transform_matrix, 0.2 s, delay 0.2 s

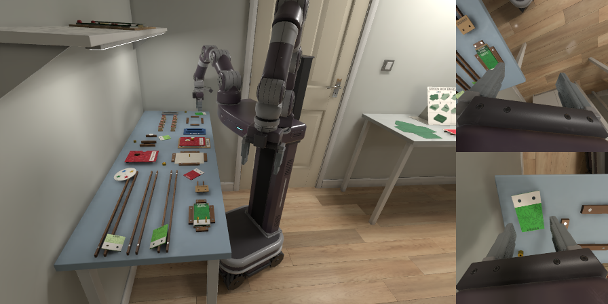R 8 -688 47, 0 1 -100, 22 97 1, 62. L 271 371 220, 1 0 -100, -54 84 0, 94. Base. Camera 678 831 586, -47 -75 -48, -86 50 6
right matrix: -0.974 0.225 0.000 0.008 0.225 0.974 0.007 -0.688 0.001 0.007 -1.000 0.047; gripper: 0.062
left matrix: -0.838 -0.545 0.006 0.271 -0.545 0.838 0.003 0.371 -0.007 -0.001 -1.000 0.220; gripper: 0.094
base: 0.000 0.000 0.000

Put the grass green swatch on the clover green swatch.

right matrix: -0.975 0.224 -0.007 0.015 0.224 0.975 0.006 -0.693 0.008 0.005 -1.000 0.015
left matrix: -0.838 -0.545 0.007 0.271 -0.545 0.838 0.003 0.371 -0.007 -0.001 -1.000 0.221
